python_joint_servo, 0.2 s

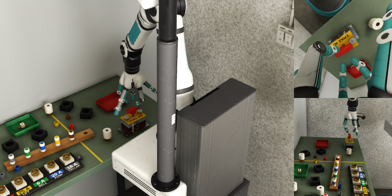R joints 19 8 133 0 39 -14, 414 -120 144, 0 0 -100, 100 -9 0, 37, tips 0 -27 146, 112 -37 129, 15 21 146, -16 22 146, -110 -36 131. Torso joints 724. Base. Camera -748 928 1250, 59 -57 -57, -70 -71 -1
arm.servo_j([0.331, 0.140, 2.319, 0.008, 0.682, -0.247])
arm.gripper.move(0.037)
arm.move_thumb(0.000, -0.027, 0.146)
arm.move_index(0.112, -0.037, 0.129)
arm.move_middle(0.015, 0.021, 0.146)
arm.move_ring(-0.016, 0.022, 0.146)
arm.move_little(-0.110, -0.036, 0.131)
torso.move(0.724)
base.move(0.000, 0.000, 0.000)

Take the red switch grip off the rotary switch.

arm.servo_j([0.333, 0.156, 2.318, 0.008, 0.667, -0.249])
arm.gripper.move(0.030)
arm.move_thumb(0.000, -0.028, 0.147)
arm.move_index(0.112, -0.037, 0.128)
arm.move_middle(0.016, 0.022, 0.147)
arm.move_ring(-0.017, 0.023, 0.147)
arm.move_little(-0.114, -0.037, 0.127)
